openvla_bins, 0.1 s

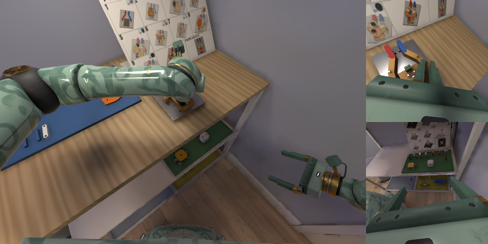R 349 158 545, -64 -16 75, 65 -63 42, 110. L 14 -134 518, 10 -22 97, 99 11 -8, 12. Base. Camera 1235, 0 -57 -82

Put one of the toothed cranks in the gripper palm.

128 128 128 128 128 128 255 127 129 130 128 128 128 0 128 128 128
